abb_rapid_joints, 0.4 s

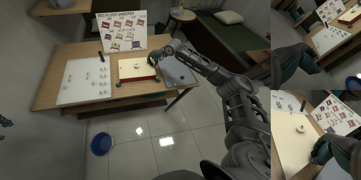R joints 59 60 -57 87 70 -58 8, 639 -368 917, -1 0 -100, 96 27 -1, 33, tips 15 22 124, 24 71 125, 6 71 125, -10 40 66. L joints 15 61 19 121 74 -97 6, 449 407 1080, 1 1 -100, -95 30 -1, 28, tips 15 -25 125, 24 -69 126, 7 -69 126, -10 -40 66. Torso joints 299. Base. Head -25 61. Camera 219 -28 1445, 43 -20 -88, -42 -91 0
T_ROB_R: MoveAbsJ [59.5,59.7,-57.3,86.8,70.4,-58.5,7.7], vmax, fine, tool0;
T_ROB_R: g_MoveTo 33.3;
T_ROB_R: Set_thumb [15.3,22.2,124.4];
T_ROB_R: Set_index [23.7,70.6,125.0];
T_ROB_R: Set_middle [6.2,70.6,125.2];
T_ROB_R: Set_ring [-9.8,40.1,65.7];
T_ROB_L: MoveAbsJ [15.1,60.5,19.2,121.2,73.7,-96.8,5.6], vmax, fine, tool0;
T_ROB_L: g_MoveTo 28.5;
T_ROB_L: Set_thumb [14.9,-25.1,124.7];
T_ROB_L: Set_index [23.6,-68.6,125.5];
T_ROB_L: Set_middle [6.5,-68.6,125.6];
T_ROB_L: Set_ring [-9.8,-40.0,65.7];
Set_torso [299.3];
Set_base [0.0,0.0,0.0];
Set_head [-24.9,61.4];

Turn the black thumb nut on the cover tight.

T_ROB_R: MoveAbsJ [61.9,51.4,-52.5,66.3,97.0,-71.9,-51.7], vmax, fine, tool0;
T_ROB_R: g_MoveTo 25.6;
T_ROB_R: Set_thumb [15.3,27.2,124.4];
T_ROB_R: Set_index [23.7,66.6,125.0];
T_ROB_R: Set_middle [6.2,65.6,125.2];
T_ROB_R: Set_ring [-9.8,40.1,65.8];
T_ROB_L: MoveAbsJ [15.2,60.6,19.2,121.1,73.7,-96.8,5.6], vmax, fine, tool0;
T_ROB_L: g_MoveTo 28.6;
T_ROB_L: Set_thumb [15.0,-24.5,124.9];
T_ROB_L: Set_middle [6.5,-68.8,125.9];
T_ROB_L: Set_ring [-9.8,-39.9,65.8];
Set_base [0.0,0.1,0.0];
Set_head [-24.7,61.4];
